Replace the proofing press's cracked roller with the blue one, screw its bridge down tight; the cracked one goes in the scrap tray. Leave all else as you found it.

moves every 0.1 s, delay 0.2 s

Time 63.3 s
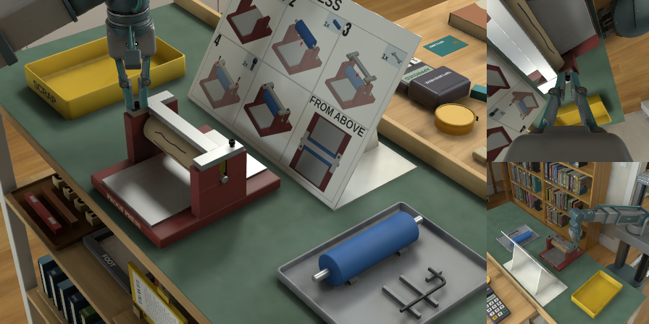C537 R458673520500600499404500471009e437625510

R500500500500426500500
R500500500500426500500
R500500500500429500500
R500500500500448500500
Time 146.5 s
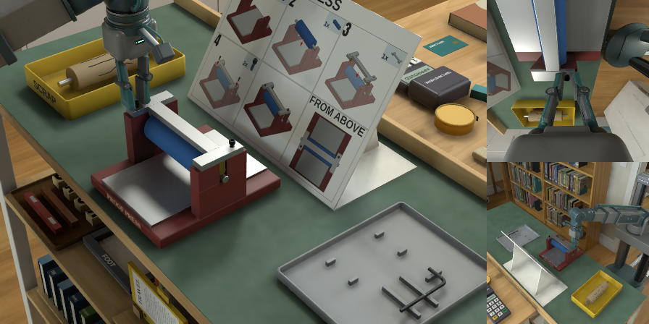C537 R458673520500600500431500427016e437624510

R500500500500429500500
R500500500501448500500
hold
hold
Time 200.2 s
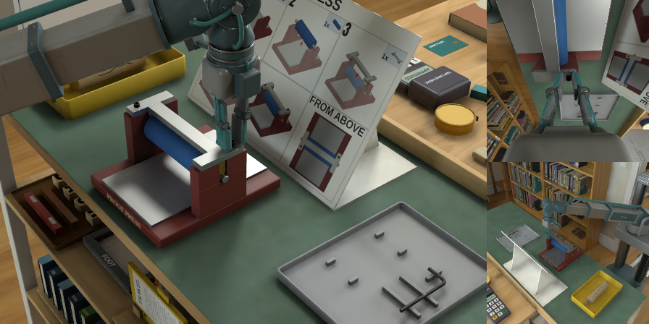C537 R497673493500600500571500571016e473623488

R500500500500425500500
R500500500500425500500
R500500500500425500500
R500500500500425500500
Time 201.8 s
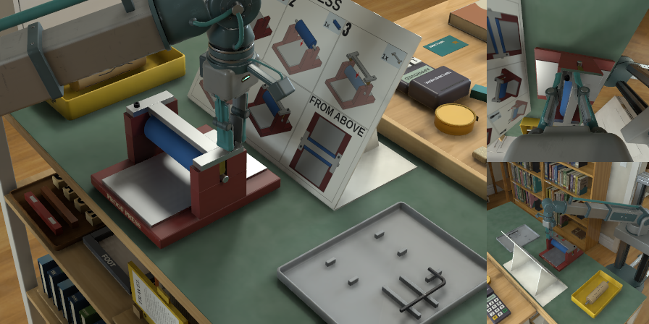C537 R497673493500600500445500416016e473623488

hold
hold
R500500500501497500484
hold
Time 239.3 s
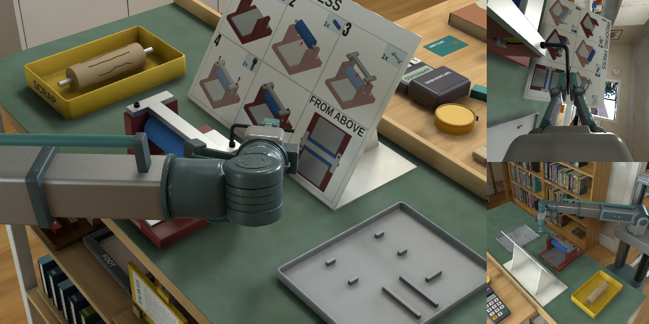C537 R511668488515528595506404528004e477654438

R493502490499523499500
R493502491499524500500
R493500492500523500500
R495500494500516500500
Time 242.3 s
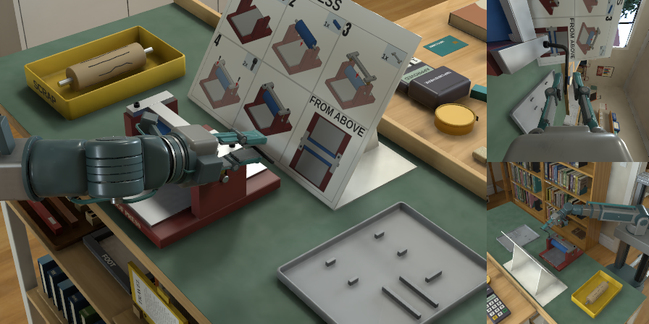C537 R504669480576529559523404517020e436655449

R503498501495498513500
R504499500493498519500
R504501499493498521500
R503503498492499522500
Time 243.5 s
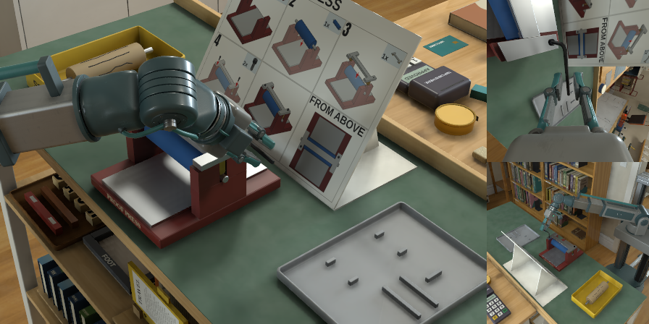C537 R506670480546574549563434540020e455634453

R502500500487497517500
R501500500487498517500
R501501500487498517500
R501501501486497517500
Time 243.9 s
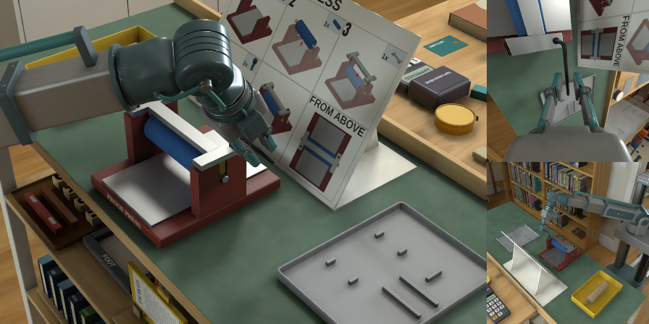C537 R507670480529588537573454551020e466626459

R501501500486497518500
R501501500486497518500
R501500500487497517500
R501500500490498513500
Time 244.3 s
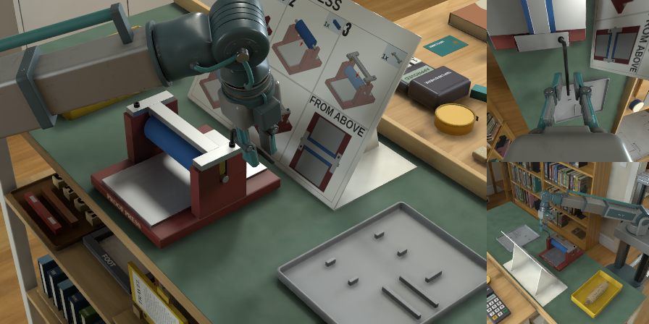C537 R507670480511597524578477558020e477622465

R501500500493499509500
R500501500496499505500
hold
hold
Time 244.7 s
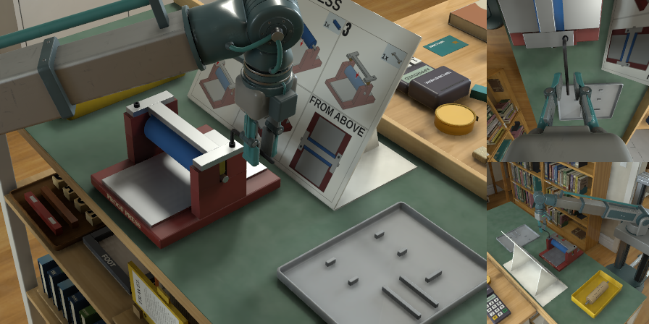C537 R507670480494599511579497562020e486620472

R500500500500500500480
hold
hold
hold
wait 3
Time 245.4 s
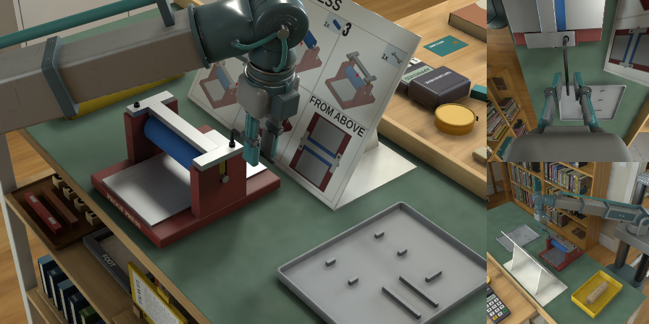C537 R507670480492599510578500562020e488621472

hold
hold
hold
hold
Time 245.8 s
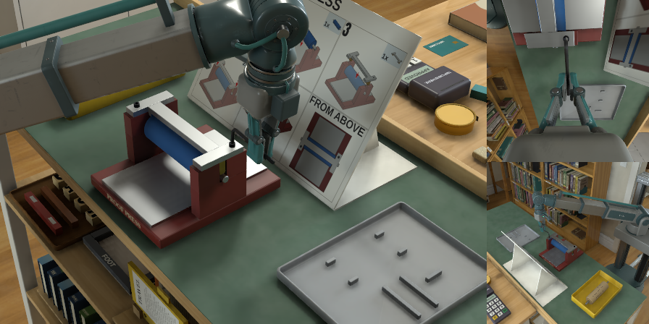C537 R507670480492599510578500562004e487621472

hold
R499496501494500496500
R498493501490501493500
R495493500489508493500
R492496497493516496500
R490499494497522498500
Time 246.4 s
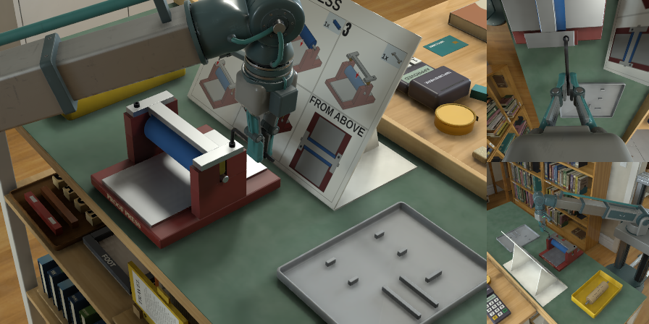C537 R507669480496600505578500562003e486620475

R488500493499524500500
R487500494500525500500
R486500494500526500500
R486500495500527500500
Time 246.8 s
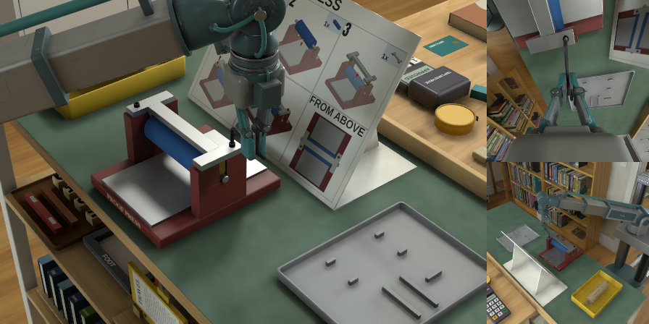C537 R504668479500600500589500546003e480619476

R485500496500527501500
R485500497500527501500
R485500498500527501500
R484500500500527501500
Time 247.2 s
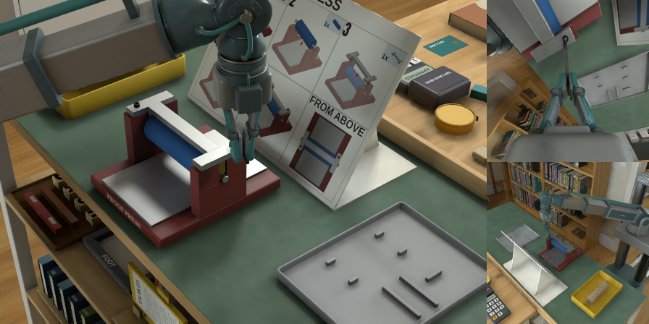C537 R500668478501600500598499519004e476619475

R484500501500527501500
R484500502500527501500
R484500503500527501500
R484500504500527501500
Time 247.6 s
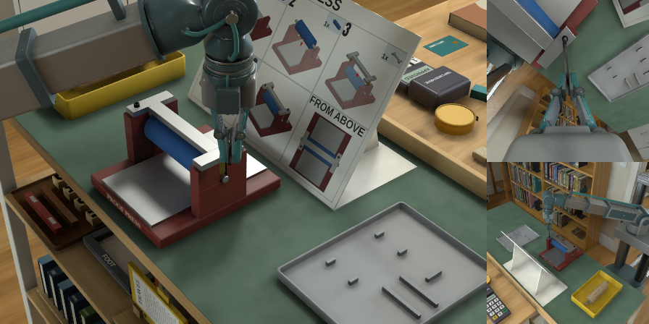C537 R496668478501600500600499491004e472619475

R484500505500528501500
R484500506500528501500
R485500507500528501500
R485500509500527501500
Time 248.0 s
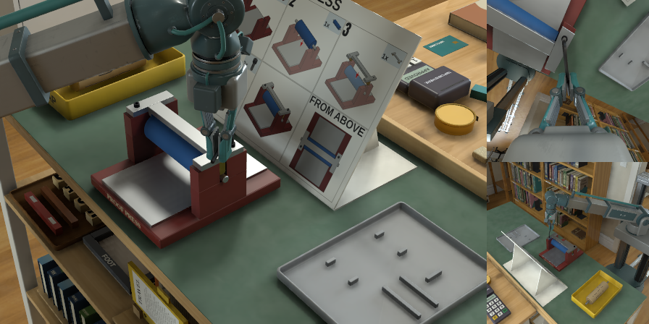C537 R492668478501600500593499463004e468619476

R485500510501527501500
R486500511501527501500
R486500512501528501500
R487500513501528501500
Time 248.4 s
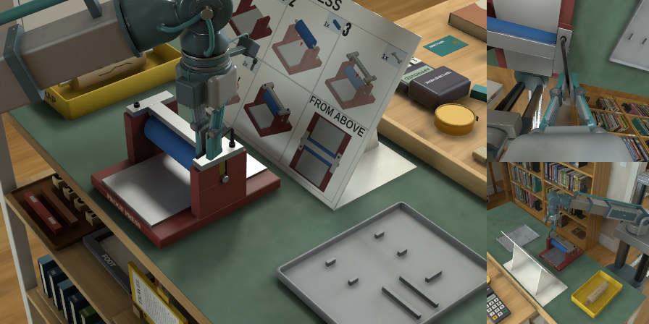C537 R488668480501600499579499439005e464619477

R488500515501528501500
R489500516501527501500
R490500516501526501500
R492500513501519501500
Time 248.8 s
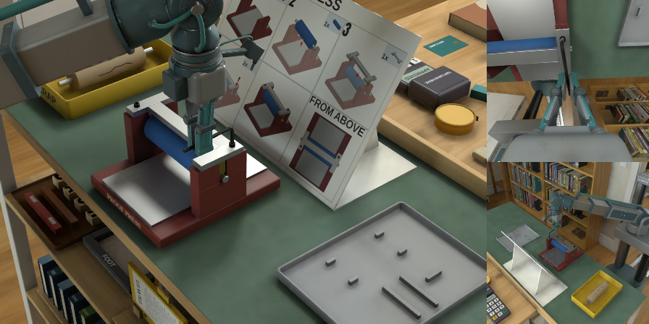C537 R485668483501600499558499419005e461619480

R494500510
hold
R496500506502503501500
hold
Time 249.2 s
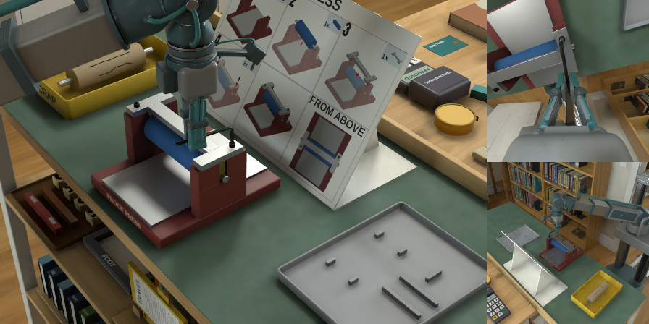C537 R484668485501600499539499408006e460619482

hold
hold
R498500503501495501500
R500501500501489501500
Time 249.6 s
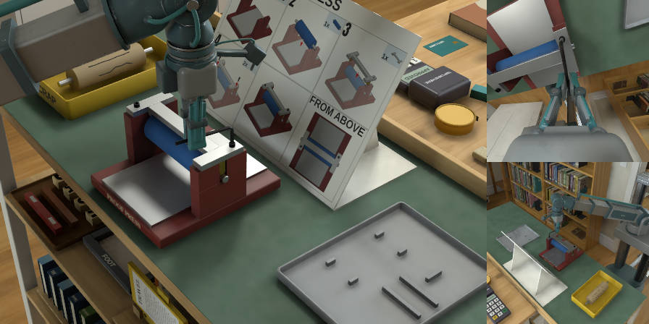C537 R484668486500600499538499408006e460619482

R501501497501484501500
R503501495501483500500
R503500495500487500500
hold
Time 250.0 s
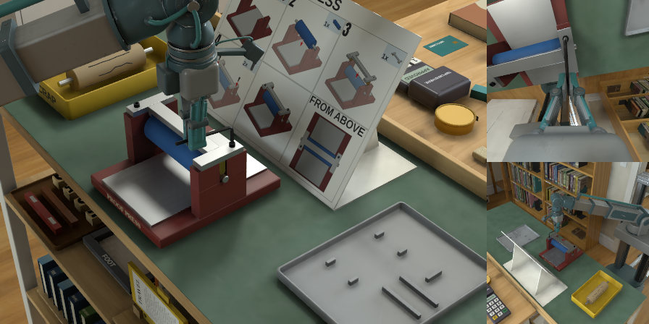C537 R484668485500600500549500413004e460620482

hold
hold
hold
R500497500
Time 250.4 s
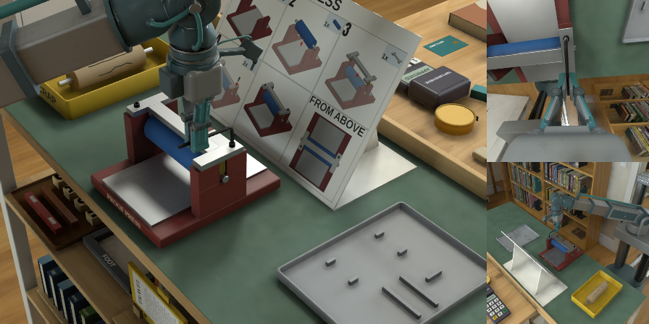C537 R484668484500600500557500418003e461620480

R501494499500498500500
R504493496500490500500
R507495492500480500500
R510498489500473500500
R512500488500470500500
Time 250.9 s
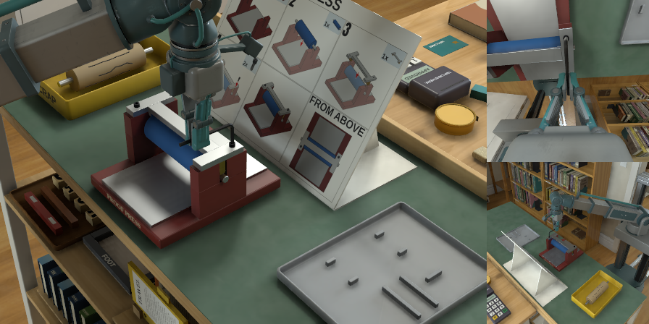C537 R485667483500600500561500421003e461618480

R513500489500469500500
R514500491500469500500
R515500493500469500500
R515500494500469500500
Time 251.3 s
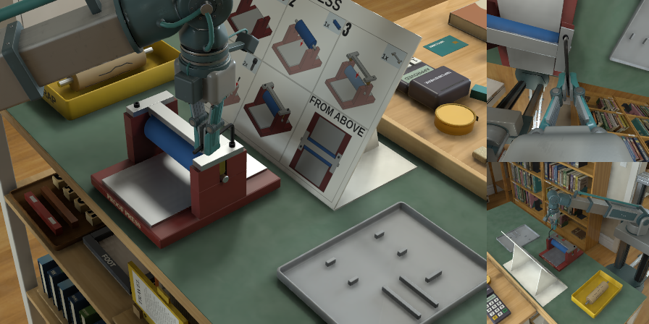C537 R489667480500600500584500446003e465618477

R516500495500468500500
R516499496500468500500
R517499497500468500500
R517499499500469500500
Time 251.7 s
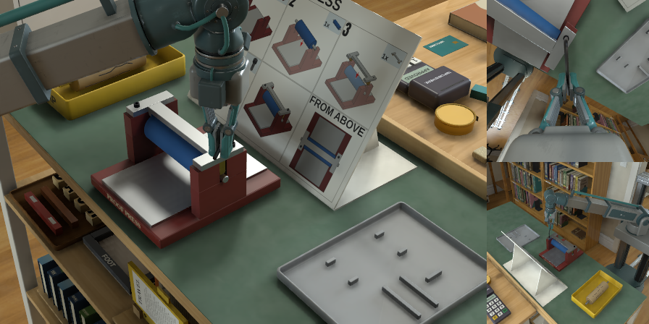C537 R494667478500600500598500478003e470618475

R517500501500469500500
R516500502500470500500
R511502502500478500500
R506504501
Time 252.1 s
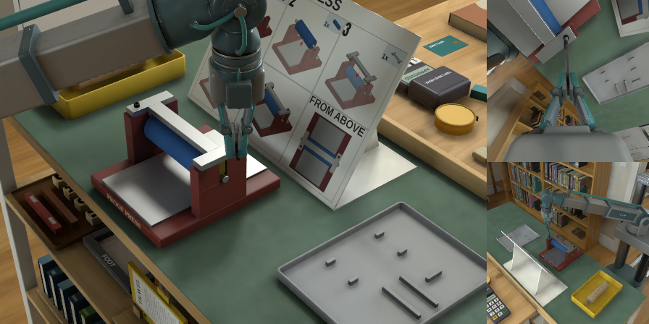C537 R499666478500600500599500514003e475617475

R502506500
R500506500500500500500
R496504499500508500500
R492503498500516500500
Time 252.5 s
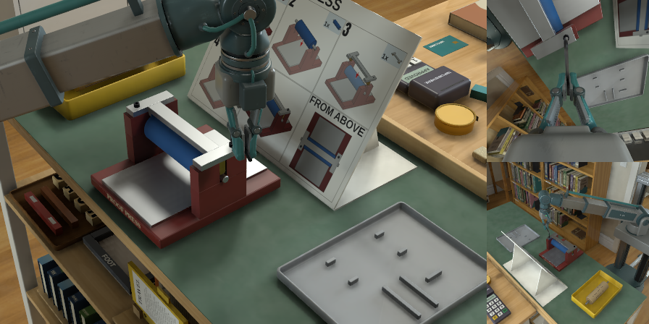C537 R501668478500600500596500528003e478618475

R489502498499522500500
R487502498499524500500
R487501499499524500500
R487500500500525500500
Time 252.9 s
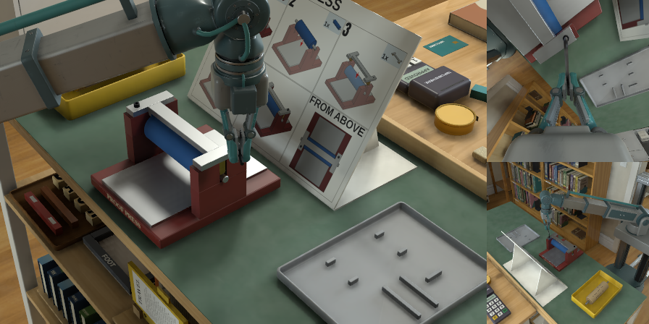C537 R499668478500600500599500512003e476619475

R487500501500525500500
R485500502500526501500
R482501503500527501500
R481501504501526502500
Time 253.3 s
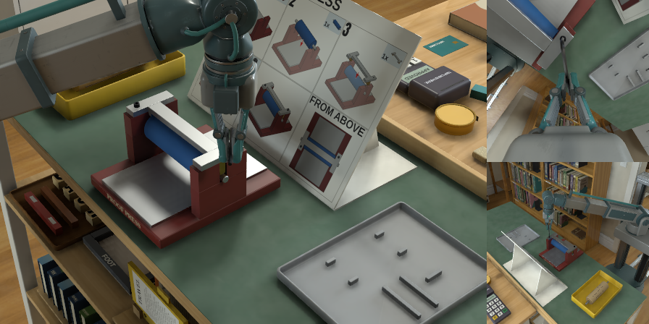C537 R496668478501600500599499486006e472619475

R484501503501519502500
hold
R490501502
hold
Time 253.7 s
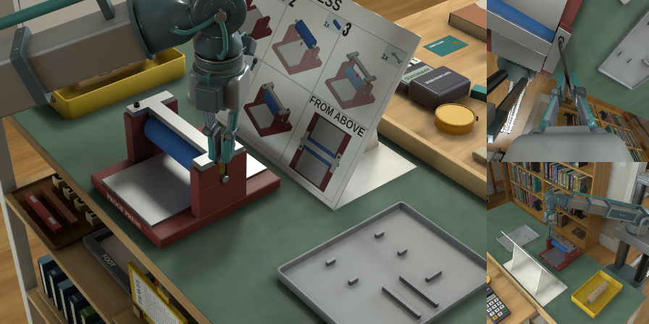C537 R493668478501600500593499463006e469619476

hold
R494501501500498502500
R497501501500493502500
R500502500500489501500
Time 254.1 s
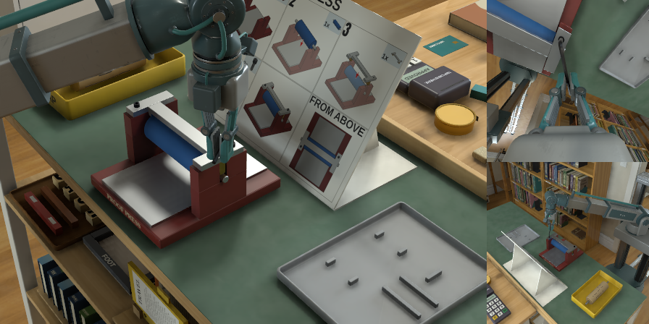C537 R493668478501600500592499462006e468619476

R502501500501487501500
R504501500501487501500
R506501499500487501500
R505501499500490500500
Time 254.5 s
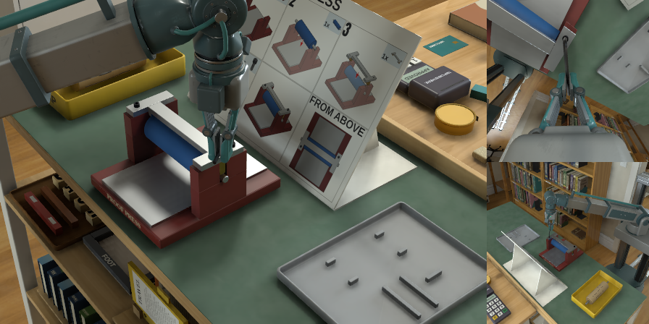C537 R493668478500600500596500474004e469619475

hold
hold
R501501500500499500500
hold
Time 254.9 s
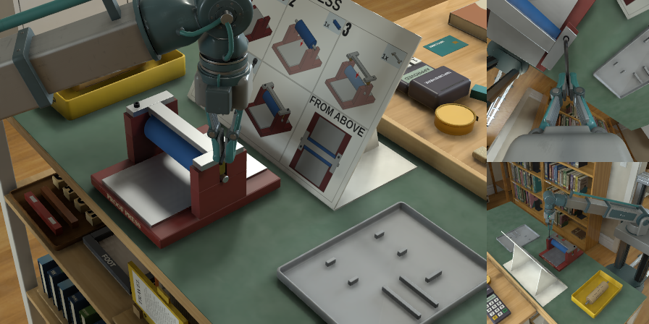C537 R494668478500600500599500483003e471619475

hold
R500496501
R500491501500498500500
R498483503500485500500
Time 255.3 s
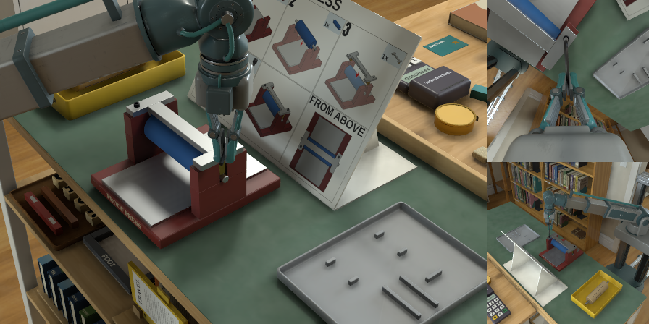C537 R495669478500600500599500484003e471619475

R495478505500469500500
R489477510500452500500
R484479515500442500500
R479484520500437500500
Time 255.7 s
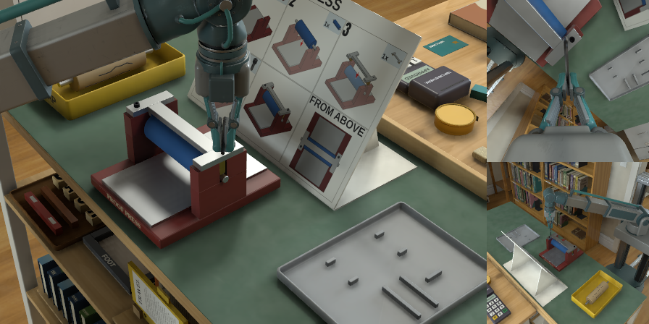C537 R494663479500600500600500504003e471616476

R476489524500435500500
R474493525500434500500
R473497526500434500500
R473499526500434500500
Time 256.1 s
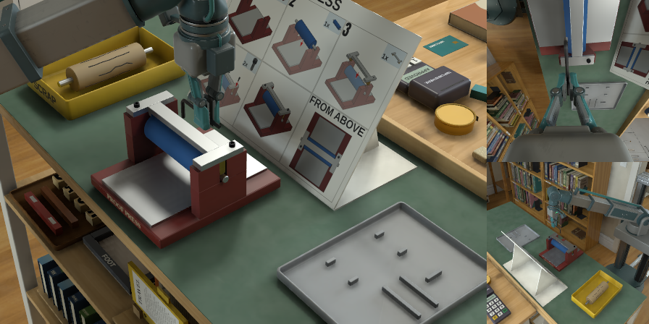C537 R487658485500600500574500567003e465611481

R473500526500434500500
R473502526500433501500
R473503525500433501500
R474504526500434501500
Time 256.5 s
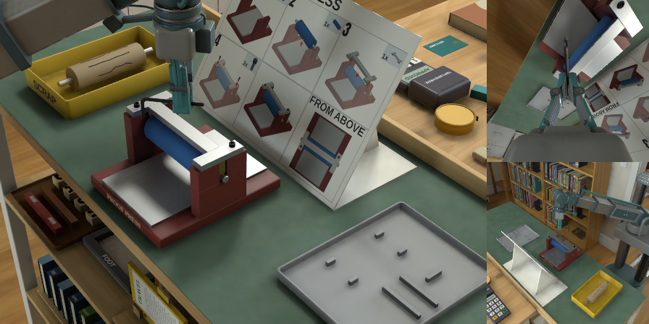C537 R478658494501600500509500600003e456610488

R474504525500434500500
R474505526500434500500
R473506525501434500500
R473507526501434501500
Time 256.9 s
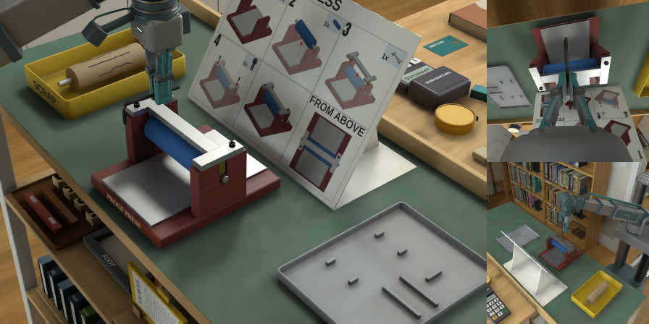C537 R470659502500600499439501579003e448612495

R473507525500434501500
R474507525500434500500
R474507525500433500500
R474507525501433500500
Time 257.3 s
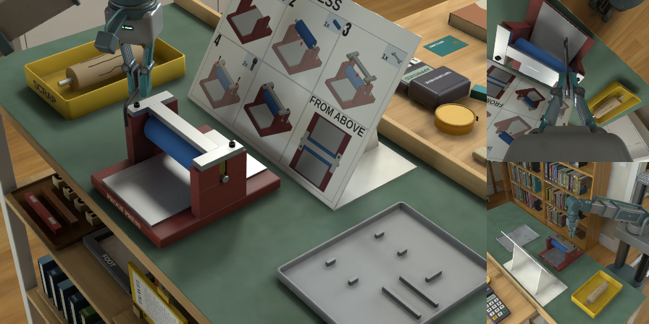C537 R461661510500600500401500517003e440614501

R474508526501434500500
R474508525500435500500
R475508524500438500500
R478507521500449500500
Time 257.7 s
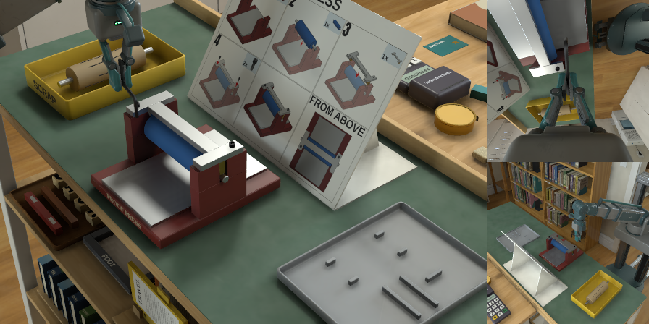C537 R452663518500600500416500445003e432616507

R482506518500463500500
R488504512501479500500
hold
hold
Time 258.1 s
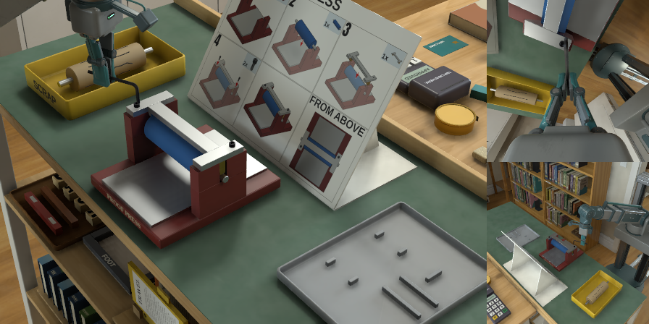C537 R445666525500600500457500410003e425618513

hold
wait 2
R500500500499500500500
hold
hold
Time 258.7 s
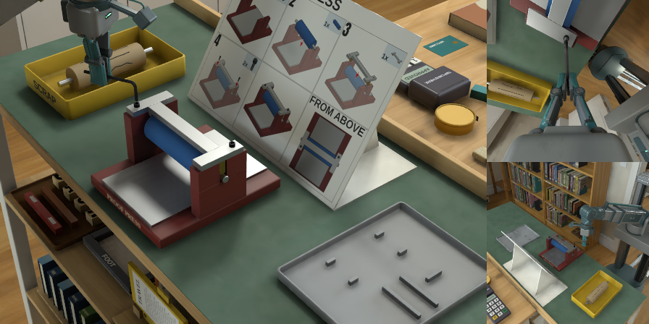C537 R444666526500600501462501408003e424619514

hold
R499502500
R499504500500499501500
R499506500
R500506500500501500500
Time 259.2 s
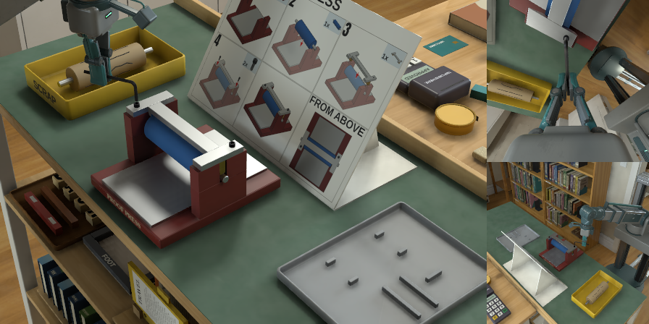C537 R444666526500600500462500408003e424619514

R502505504500508500500
R503503507500516500500
R505502510500522501500
R507502511501525501500
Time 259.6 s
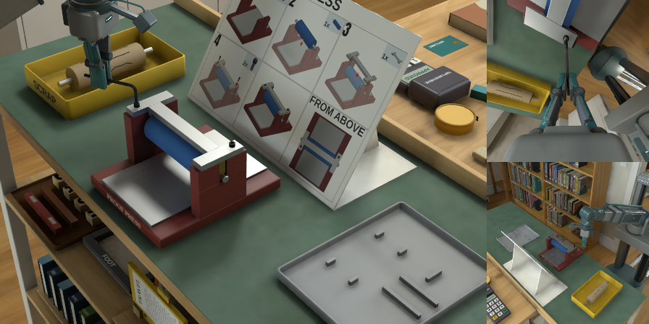C537 R444668526500600500461500408003e424620515

R508502511501526501500
R509502511501526500500
R510501511500526500500
R510500510500526500500
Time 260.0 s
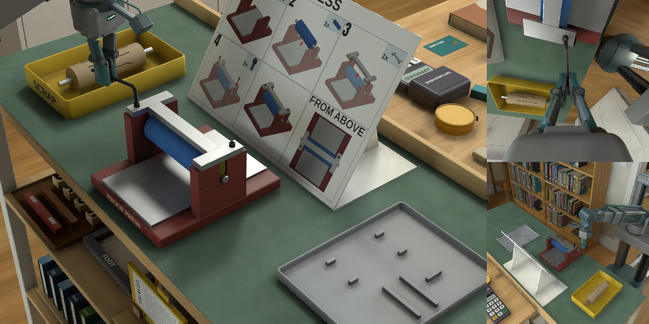C537 R446668529500600500439500421003e426620518

R511500509500525500500
R512500508501526500500
R512500507500526499500
R513500506500526499500
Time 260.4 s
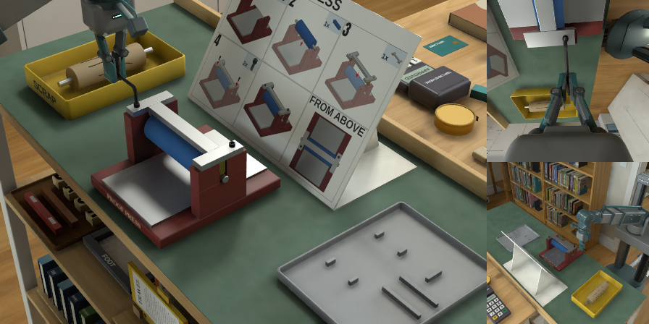C537 R449669533499600500419499442003e429621521

R513500505500526499500
R514500505500527499500
R514500504500527499500
R515500503500527499500
